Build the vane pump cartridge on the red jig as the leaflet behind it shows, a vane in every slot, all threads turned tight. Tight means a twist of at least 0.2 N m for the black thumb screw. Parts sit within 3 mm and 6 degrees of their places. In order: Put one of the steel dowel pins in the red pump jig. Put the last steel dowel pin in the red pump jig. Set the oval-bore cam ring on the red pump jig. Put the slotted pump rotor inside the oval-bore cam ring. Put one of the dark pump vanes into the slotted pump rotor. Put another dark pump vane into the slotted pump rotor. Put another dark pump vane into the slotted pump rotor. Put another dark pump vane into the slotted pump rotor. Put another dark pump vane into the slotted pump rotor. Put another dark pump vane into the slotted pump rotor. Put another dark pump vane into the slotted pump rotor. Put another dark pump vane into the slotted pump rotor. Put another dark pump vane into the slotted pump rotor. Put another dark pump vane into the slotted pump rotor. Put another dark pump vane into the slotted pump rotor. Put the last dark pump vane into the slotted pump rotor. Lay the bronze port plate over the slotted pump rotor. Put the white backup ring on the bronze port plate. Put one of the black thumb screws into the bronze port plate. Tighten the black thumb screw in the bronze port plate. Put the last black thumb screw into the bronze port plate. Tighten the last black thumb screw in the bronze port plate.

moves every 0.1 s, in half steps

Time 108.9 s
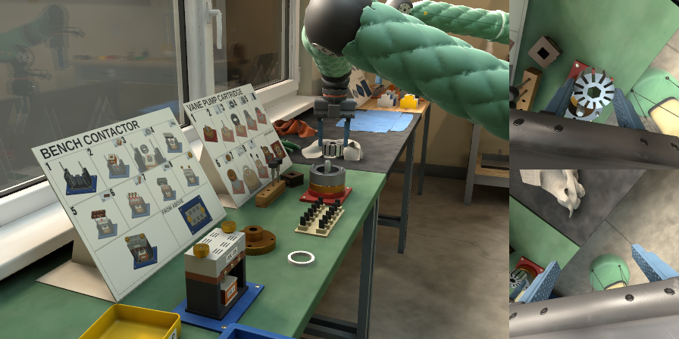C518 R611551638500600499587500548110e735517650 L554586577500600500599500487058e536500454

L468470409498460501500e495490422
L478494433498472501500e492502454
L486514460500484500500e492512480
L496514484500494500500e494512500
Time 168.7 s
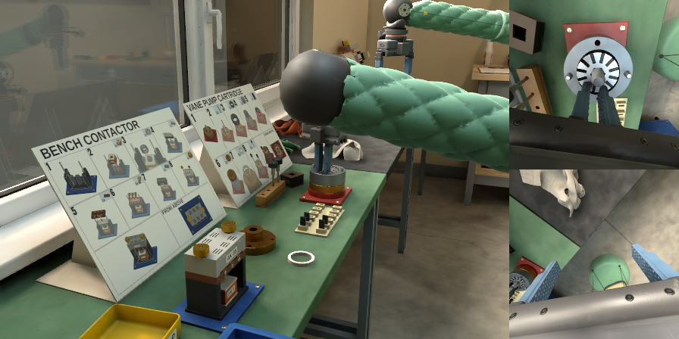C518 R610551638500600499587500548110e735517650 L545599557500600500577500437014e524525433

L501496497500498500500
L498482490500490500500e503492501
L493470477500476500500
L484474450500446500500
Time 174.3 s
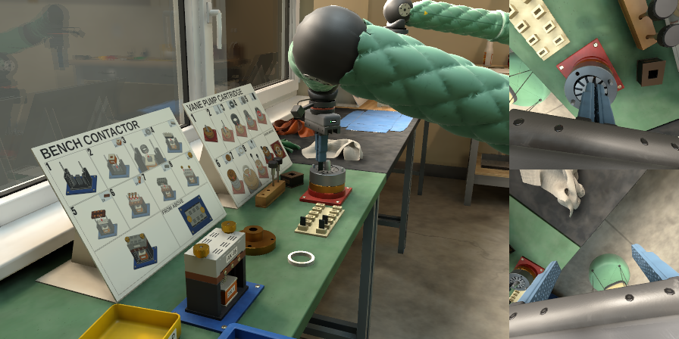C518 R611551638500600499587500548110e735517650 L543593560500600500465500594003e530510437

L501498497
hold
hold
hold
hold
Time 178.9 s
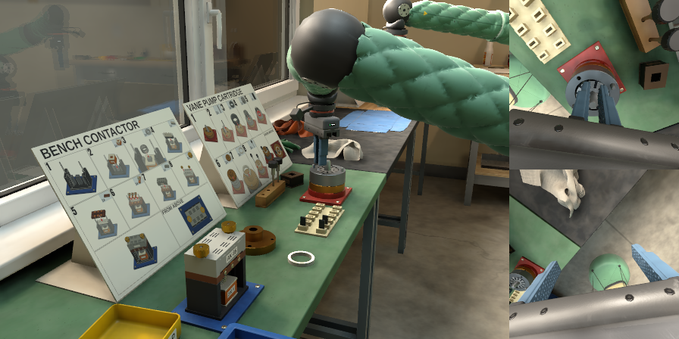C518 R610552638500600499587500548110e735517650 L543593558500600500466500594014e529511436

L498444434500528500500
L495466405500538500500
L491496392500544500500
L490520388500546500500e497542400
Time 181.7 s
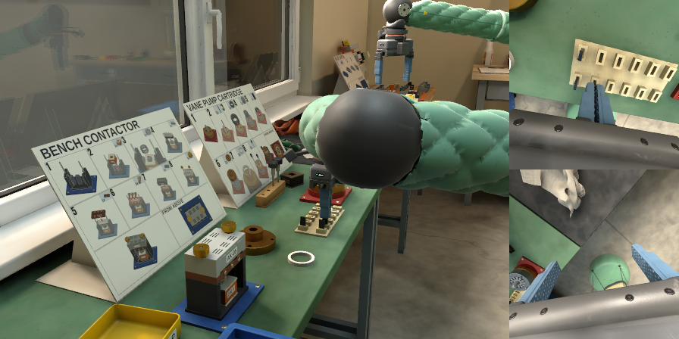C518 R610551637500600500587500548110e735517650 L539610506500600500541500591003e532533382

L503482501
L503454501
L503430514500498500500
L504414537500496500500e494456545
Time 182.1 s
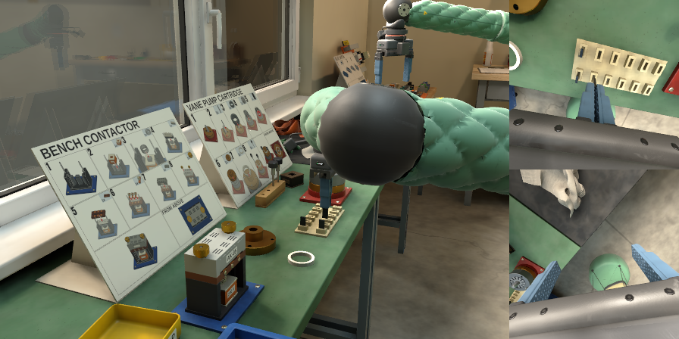C518 R610551637500600500587500548110e735517650 L539602507500600500540500591003e533530382

L506418564500492500500e489444575
L508436585500488500500e485446597
L510456600500486500500e482454611
L510470606500486500500e485460618
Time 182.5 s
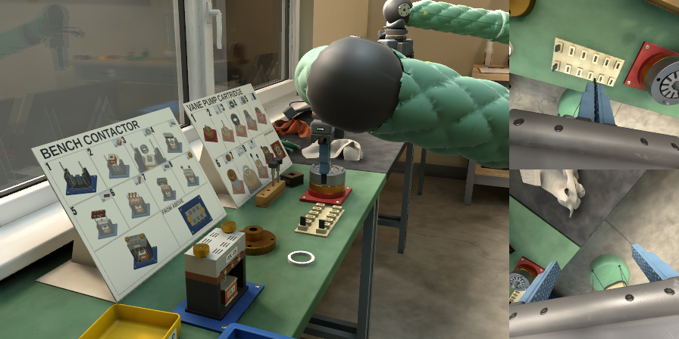C518 R610551638500600500588500548110e735517650 L540588525500600499533500594003e530518400

L509484604500486500500e487472619
L510490606501486502500e490480620
L509498604503486501500e495484616
L508510600503486501500e498492615
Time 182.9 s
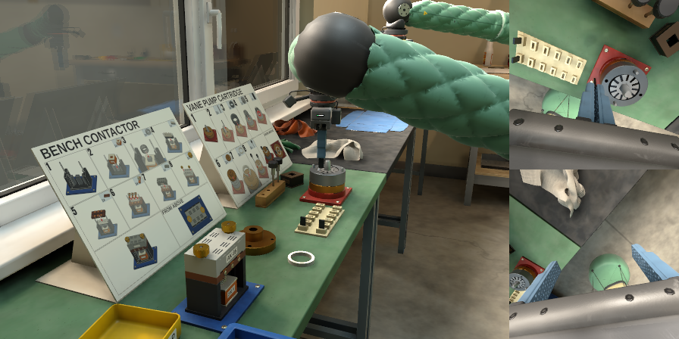C518 R610551637500600499587500548110e735517650 L542586549500600499522501597003e529512424

L507518581501488502500e498502598
L504522554500492500500e498508572
L502518527502496499500e497512542
L501508508e496514523
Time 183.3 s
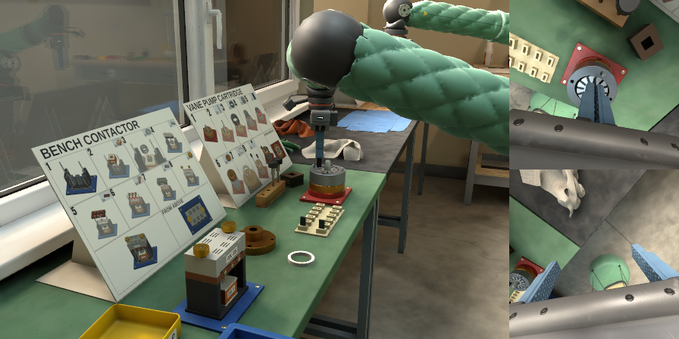C518 R610552638500600499587500548110e735517650 L543591563500600499516501599003e529512439

hold
hold
hold
hold
hold
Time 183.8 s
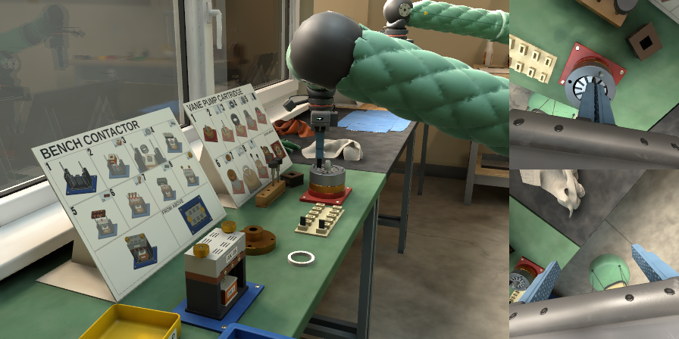C518 R610552638500600499588500548110e735517650 L543591563500600500516500599003e529512439

L499498496
L498498494
hold
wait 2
L502498499
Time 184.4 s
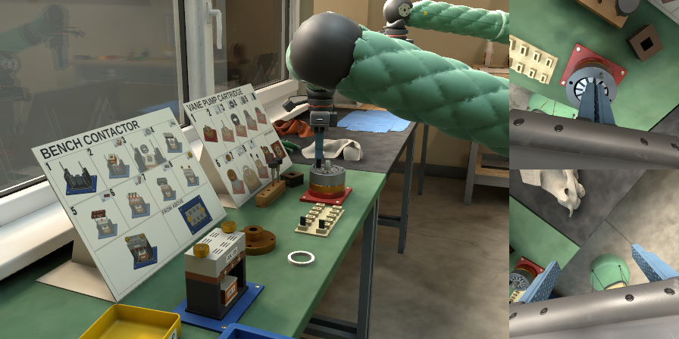C518 R610551638500600499587500548110e735517650 L542592562500600500516500599003e529512439

L501500497
L501504497
L501508497
L501508497
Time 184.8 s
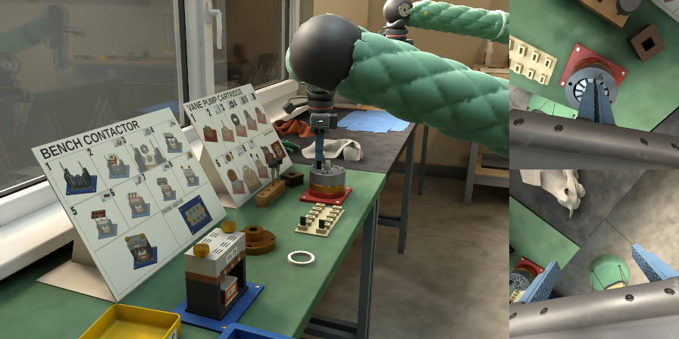C518 R610551638500600499587500548110e735517650 L542593562500600500516500599003e529513439

L501508497
L501508497
L501508497
L501508497
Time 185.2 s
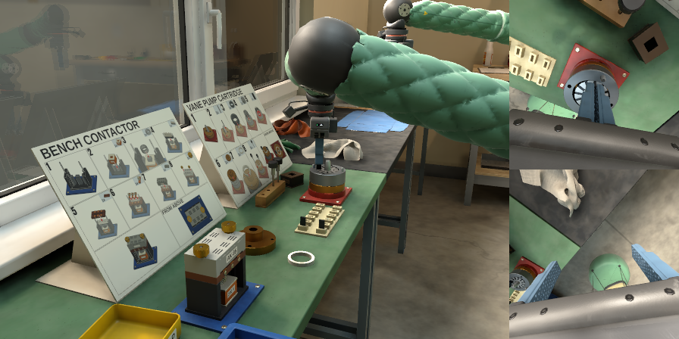C518 R610551638500600499587500548110e735517650 L542596562500600500516500599003e528514439

L502508499
L502508499
L501508497
L499508498
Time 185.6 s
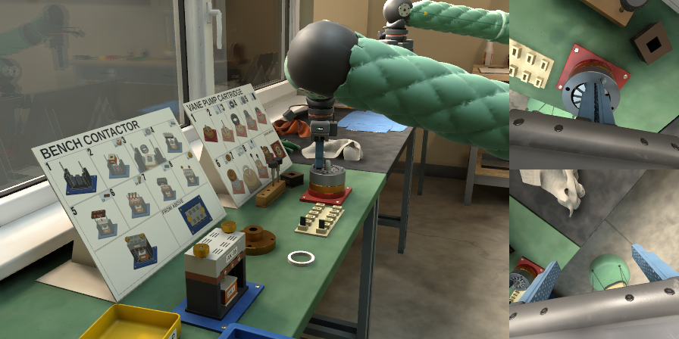C518 R610552638500600499587500548110e735517650 L543598562500600500516500599003e528515439

L499508498
L501504497
L501500497
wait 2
L501498497500498500511
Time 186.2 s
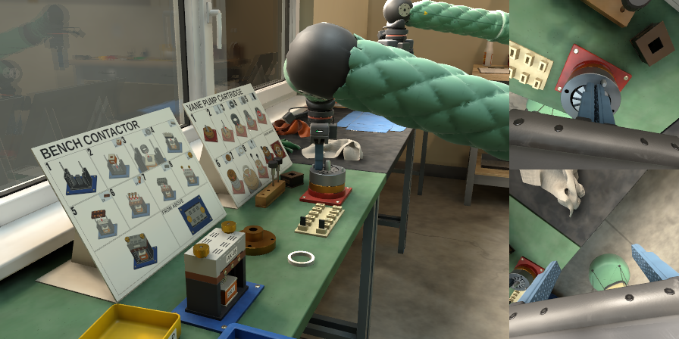C518 R610551638500600499587500548110e735517650 L542599562500600500516500599003e527516440

hold
hold
hold
L501478497e503492507
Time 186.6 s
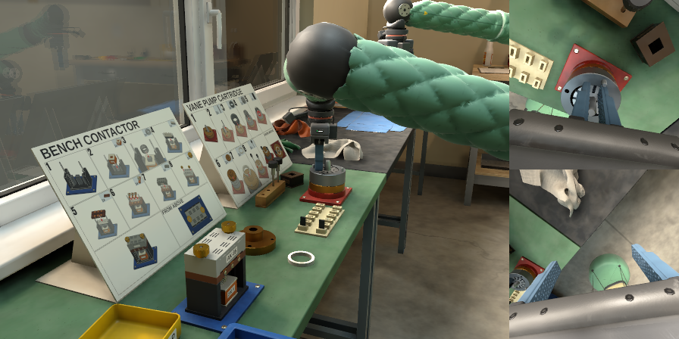C518 R610552638500600499587500548110e735517650 L543599562500600500515500599014e527516440

L500440496e508478503
L496406484501502502500e510472487
L493390466500506500500e511470468
L485406439500508500500
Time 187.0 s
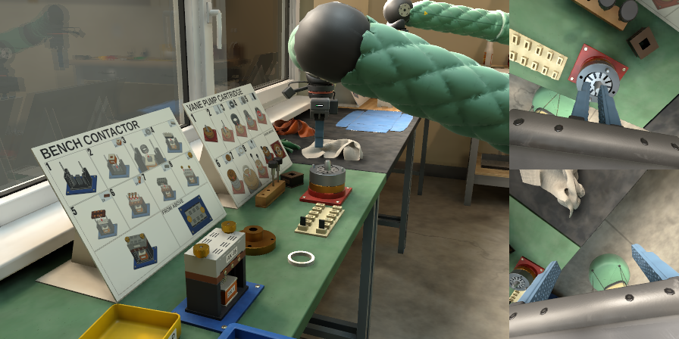C518 R611551638500600499587501548110e735517650 L541580557500600500518500598014e530509434

L475440409500512500500
L469484390500514500500e496526403
L468520386500514500500e496540403
L469546390500514500500e497548406
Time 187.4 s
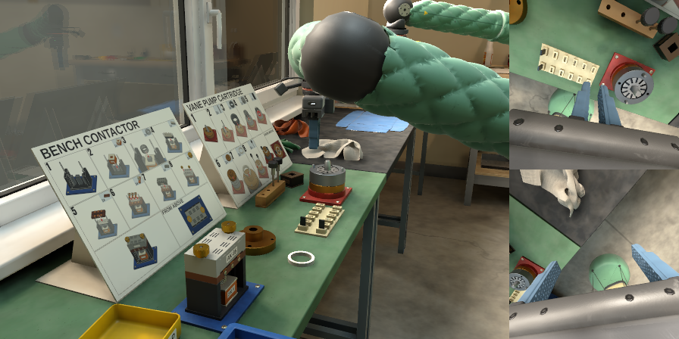C518 R610551637500600500587500548110e735517650 L535579534500600500528500596014e530512411

L473560399499514498500e499554416
L474570403497514499500e500558420
L476576406498512501500e504560423
L479580416500510500500e507556431
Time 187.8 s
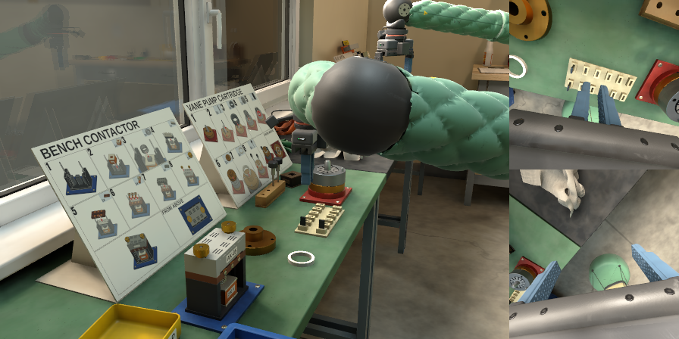C518 R610551637500600500587500548110e735517650 L529595514500600500537500593014e531525390

L482578428500510500500
L487572445
L494556474498504501500
L500536494
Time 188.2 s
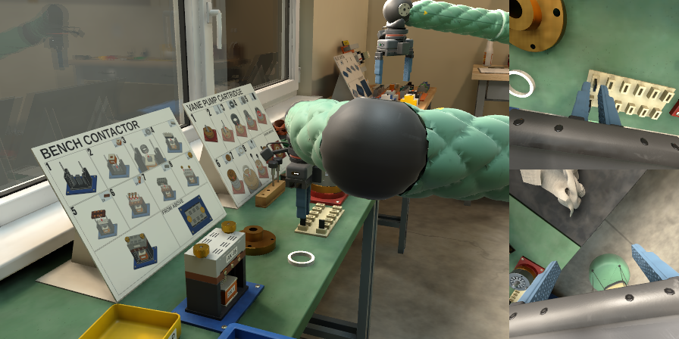C518 R610551637500600500587500548110e735517650 L526610504500600500541500591014e533534379

L503512501
hold
hold
hold
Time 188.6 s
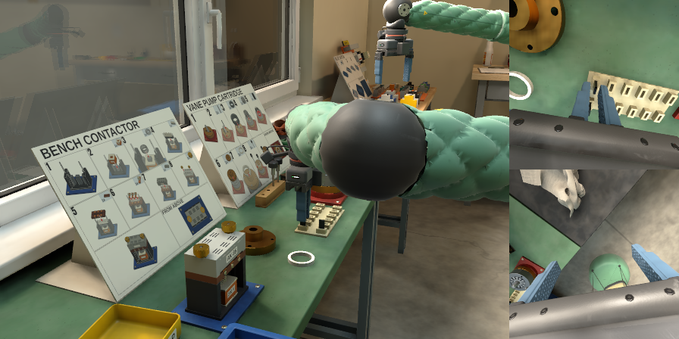C518 R610551637500600500587500548110e735517650 L526611504500600499541500591014e533535379

hold
L503496501
L503496503
hold
hold
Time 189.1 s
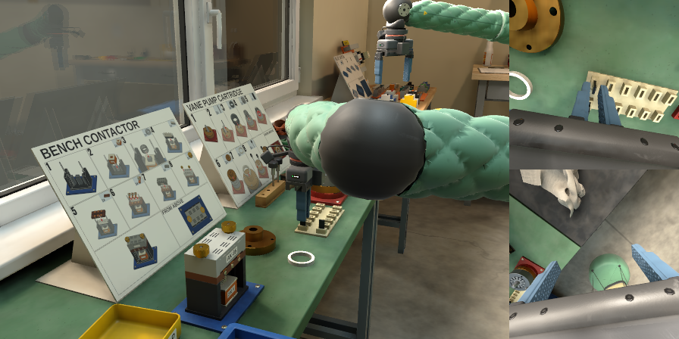C518 R610551637500600500587500548110e735517650 L526611505500600499541500591014e533535380

L504496500
hold
L503496501500500500486
hold
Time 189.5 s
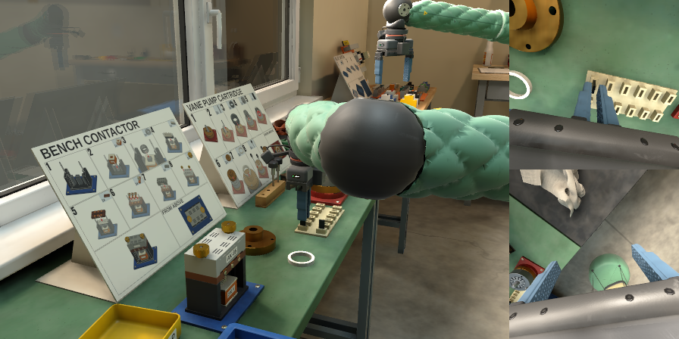C518 R610551637500600500587500548110e735517650 L526611505500600499541500591003e533535380

L502496499
hold
L502492499
L503464501e499484509
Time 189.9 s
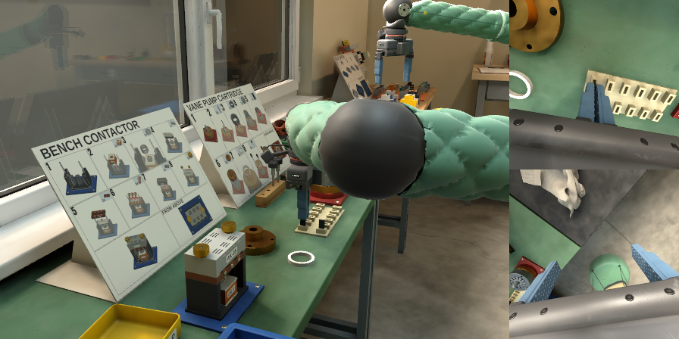C518 R610551637500600500587500548110e735517650 L526609505500600499541500591003e533535380

L505434507e500476511
L511412528501502502500e495464532
L517400549500506500500e490452556
L524406572500510500500e486444579
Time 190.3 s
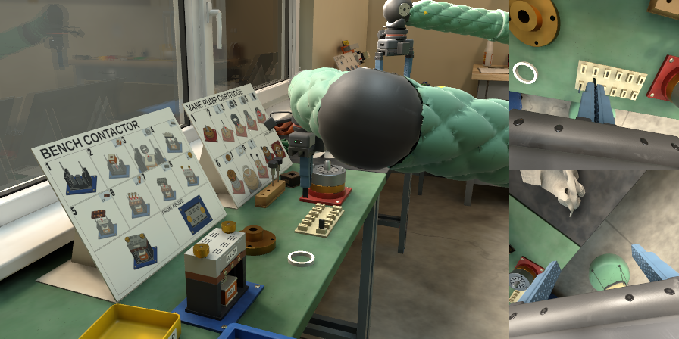C518 R610551637500600500588500548110e735517650 L528590512500600500544500590003e533527384

L528420586500510500500e485444597
L529434594500510500500e486450605
L531444600500512500500e488454610
L533458603501514502500e490462616
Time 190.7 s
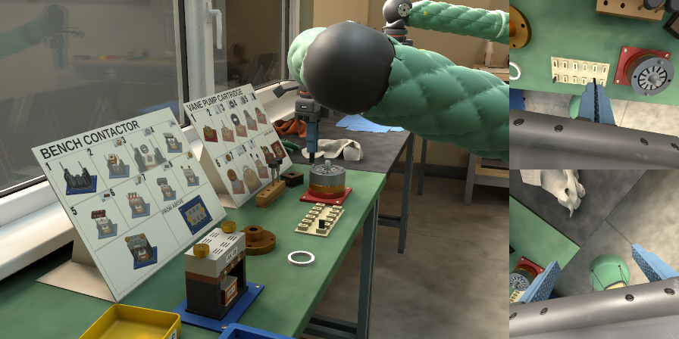C518 R610552637500600500587500548110e735517650 L535577534500600499552501586003e530515405

L534472607501514502500e492470621
L535490611502514499500e494480625
L535512609502512499500e496492624
L529544594502510499500e494510610
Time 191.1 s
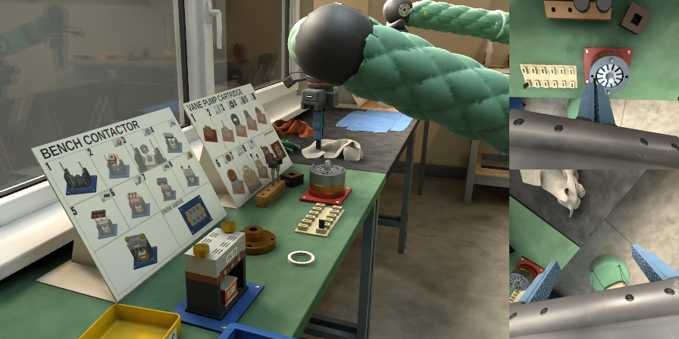C518 R610552638500600499587500548110e735517650 L542578558500600500560500580003e530509429

L522568571501510502500
L511566539
L508554514502502499500
L502528499
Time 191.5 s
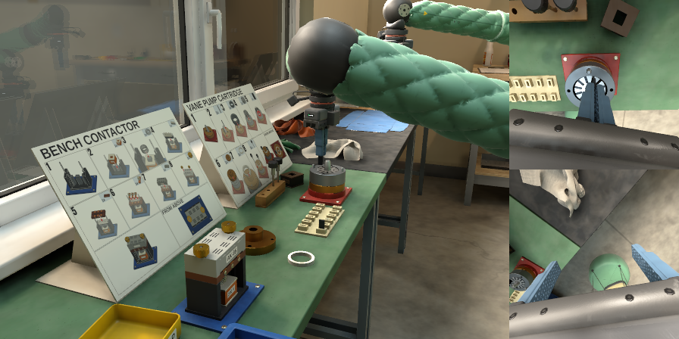C518 R610552638500600499587500548110e735517650 L544591566500600500563500578003e528514441

hold
hold
hold
hold
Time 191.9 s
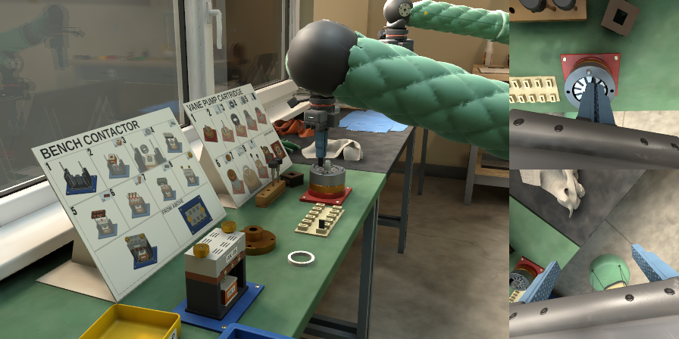C518 R611551638500600499588500548110e735517650 L544592566500600500563500578003e528515441

hold
L499498496
L498498494
hold
hold
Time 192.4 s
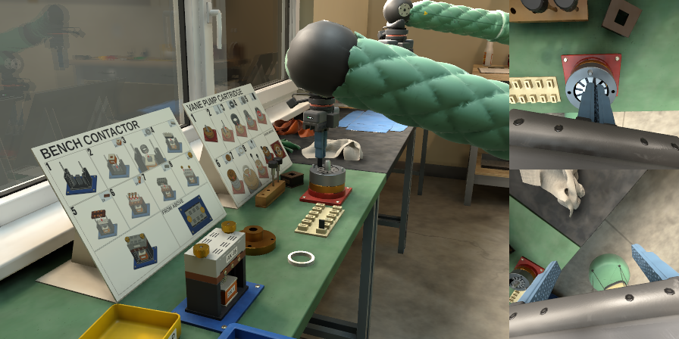C518 R610551638500600499587500548110e735517650 L544592565500600500563500578003e528515441

hold
L501498497
L501500497
L501502497
L501506497
L501508497
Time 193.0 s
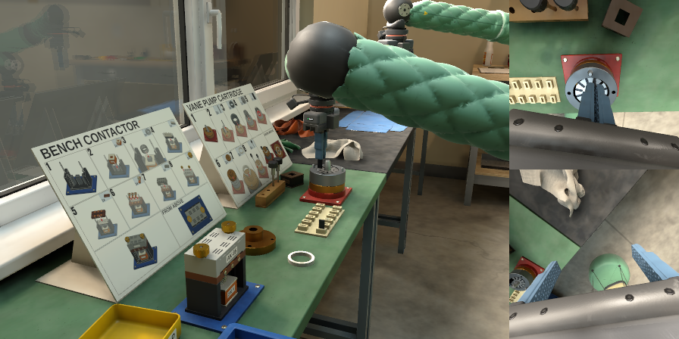C518 R610551638500600499587500548110e735517650 L544593565500600500563500578003e528516441

L501508497
L501508497
L501508497
L501508497e500504515
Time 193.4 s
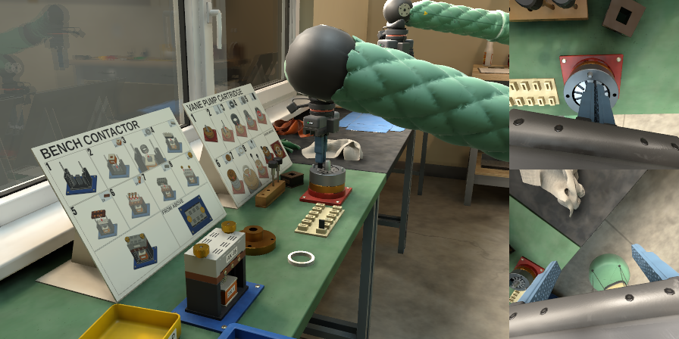C518 R610551638500600499587500548110e735517650 L544595565500600500563500578003e527517441

L501508497e500504515
L501506497
L499508498
L499508498
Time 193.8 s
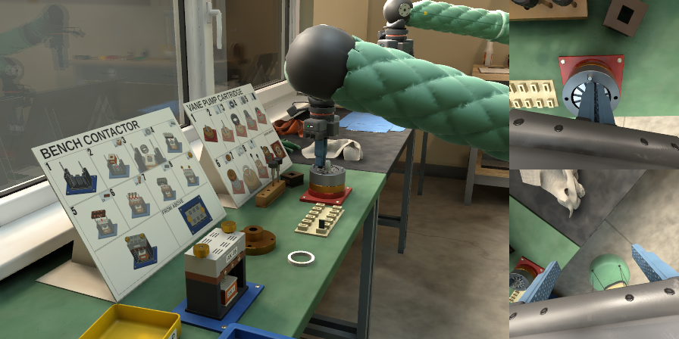C518 R610551638500600499587500548110e735517650 L544598565500600500563500578003e527517442

L501508497
L501506497
hold
hold
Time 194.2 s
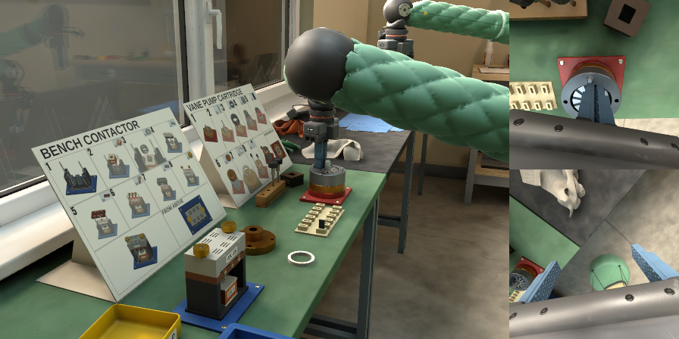C518 R610551638500600499587500548110e735517650 L544599565500600500563500578003e527518442

L501498497500500500511
hold
hold
hold
L501482497
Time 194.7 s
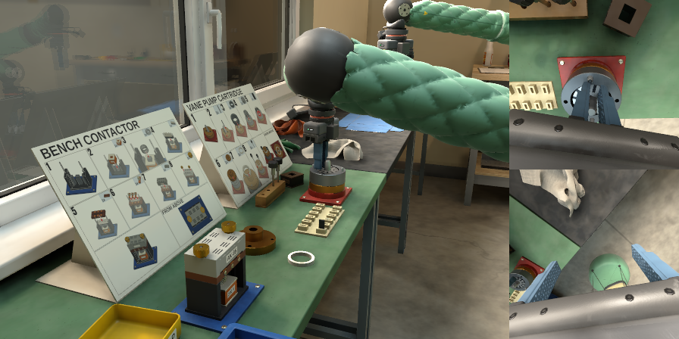C518 R610552638500600499587500548110e735517650 L544599565500600500563500578014e527518442

L500446494
L497418477500498500500e508474482
L495410448500494500500e508470456
L492428421500490500500e504484429
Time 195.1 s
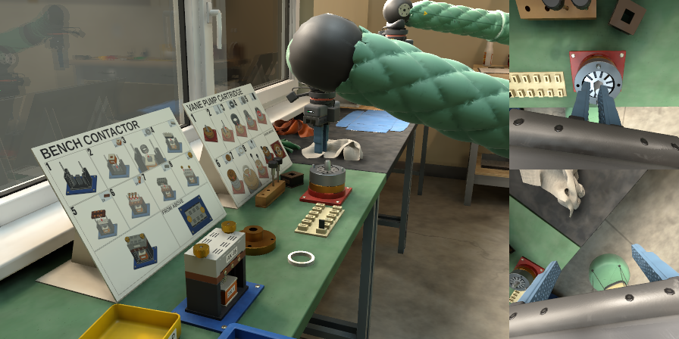C518 R610552638500600499587501548110e735517650 L543585560500600500561500579014e529512434

L489464397500488500500e501504409
L487498385500488500500e499524399
L486522383500488500500e500534397
L486538385500488500500e503540400
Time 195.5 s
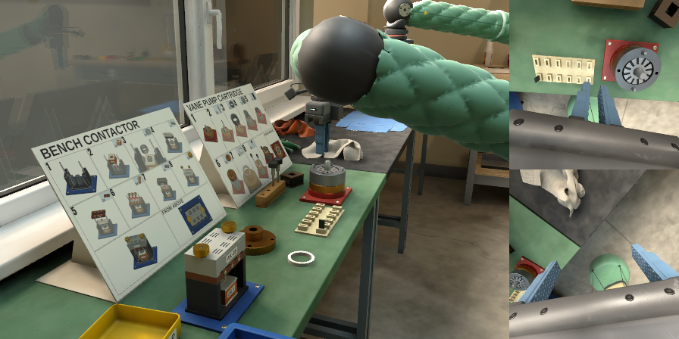C518 R610551637500600499587500548110e735517650 L540583536500600500554500584014e529515410

L488546389498488501500e505546405
L490554394497488499500e508552411
L490562399499488498500e511556414
L491564407500490500500e514554421
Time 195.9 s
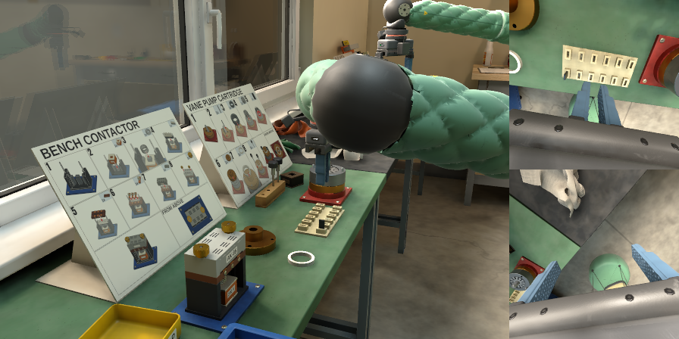C518 R610551637500600499587500548110e735517650 L538595513500600500546500589014e532526387

L493566417500490500500
L496562441
L497550471498498501500
L501534491
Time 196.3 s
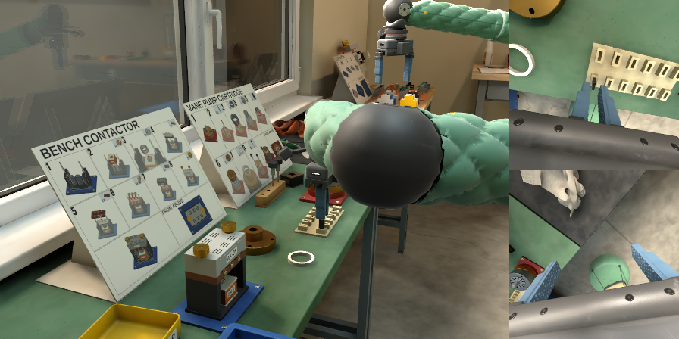C518 R610551637500600500588500548110e735517650 L536609500500600500542500591014e535536375

L503512501
hold
hold
hold
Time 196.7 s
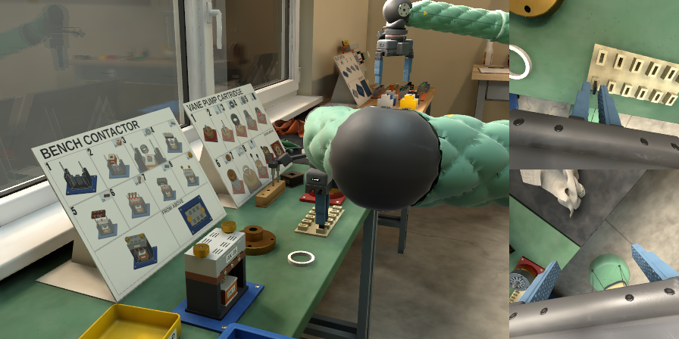C518 R610551637500600500587500548110e735517650 L536611500500600500542500591014e535536375

hold
hold
L503496503
L506496504
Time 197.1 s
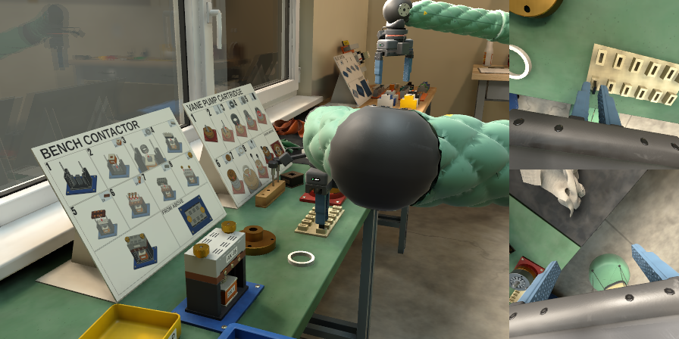C518 R610551637500600500587500548110e735517650 L536611500500600500542500591014e535536375

hold
hold
L502496499
L502496499500498500486
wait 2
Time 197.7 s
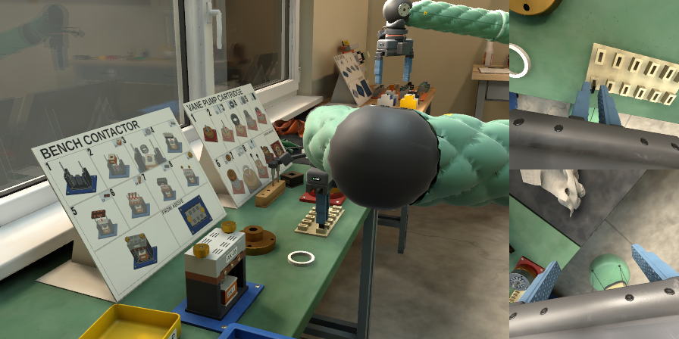C518 R610551637500600500587500548110e735517650 L536611500500600500541500591010e534536375

hold
L502496499
L503472501e498486512
L502442506500502500500e499476509
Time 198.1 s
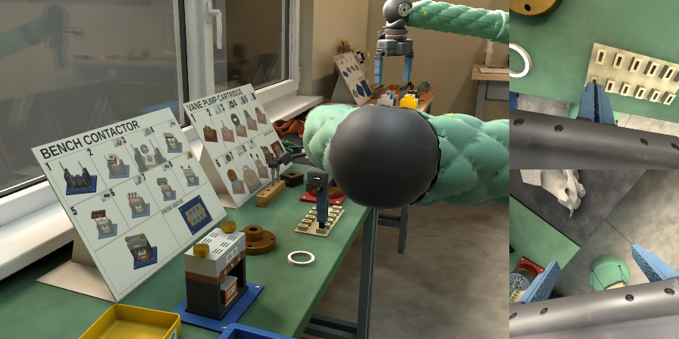C518 R610551637500600500587500548110e735517650 L536609500500600500541500591003e535535375

L506416521500508500500e495466526
L509404539500514500500e491454547
L511406560500520500500e486446568
L513414577500526500500e483444587
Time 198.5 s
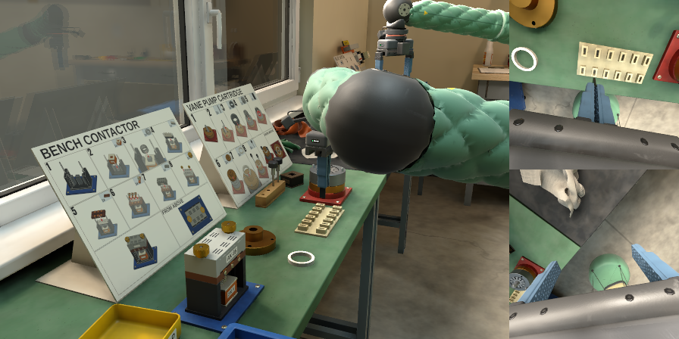C518 R610551637500600500588500548110e735517650 L537589509500600500550500587003e534526383

L517428586500528500500e483446597
L517436592501530502500
L518442598501534502500
L519454602500534500500
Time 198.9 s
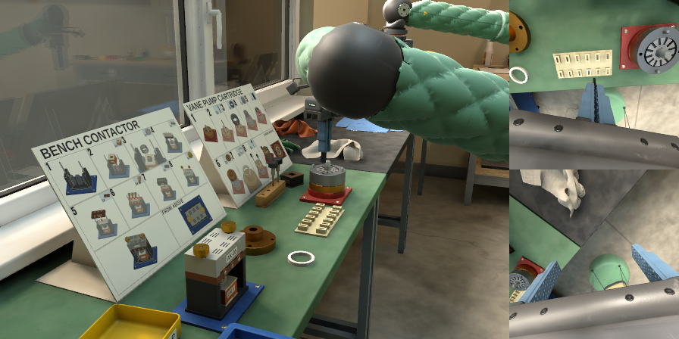C518 R610551637500600500587500548110e735517650 L541575529500600500569500572003e531515403

L518470605500534500500e492470620
L518480611500538500500e493476623
L517504607503536501500e494494621
L517528603503534501500e493510617
